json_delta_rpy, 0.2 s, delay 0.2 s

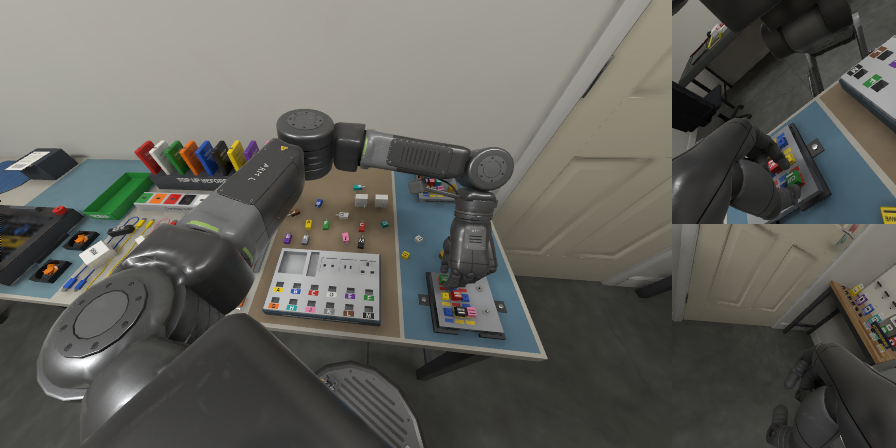R 360 -457 122, 0 0 -100, 98 -20 0, 10, tips 18 29 107, 18 65 108, 7 43 74, -10 40 66, -21 39 59. L 401 14 50, 0 0 -100, 87 49 0, 10, tips 15 -29 125, 15 -64 126, 7 -44 67, -10 -42 60, -22 -40 54. Base. Head 37 46. Camera 112 46 499, 47 42 -77, 60 -80 -7

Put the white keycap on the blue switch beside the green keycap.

{"left": {"position": {"x": 30.0, "y": 29.9, "z": -1.8}, "rotation": {"roll": 0.0, "pitch": -0.1, "yaw": 13.4}, "middle": {"middle_x": -0.5, "middle_y": 0.0, "middle_z": 1.3}, "ring": {"ring_x": 0.1, "ring_y": 0.7, "ring_z": 1.7}, "little": {"little_x": -0.2, "little_y": 0.1, "little_z": 1.3}}}
